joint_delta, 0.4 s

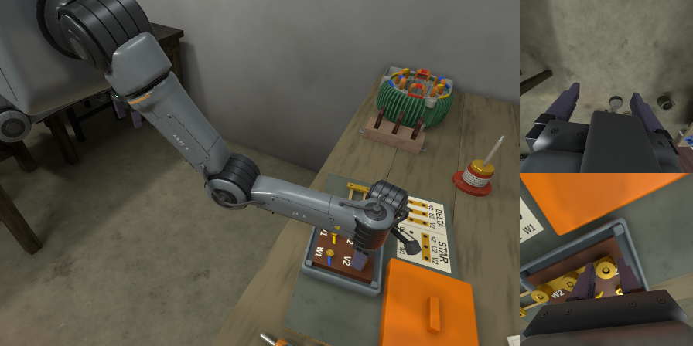R joints 15 26 67 62 -69 -95 -94, 307 -686 999, 0 0 -100, -100 -6 0, 41. L joints -23 -1 3 126 1 -102 -4, 293 260 1014, 0 0 -100, 0 -100 0, 94. Torso joints 658. Base. Camera -219 -743 1665, 61 44 -66, 62 -78 4

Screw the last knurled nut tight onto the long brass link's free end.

R501506499492479503076460 L500500500500500499500500 B500500500
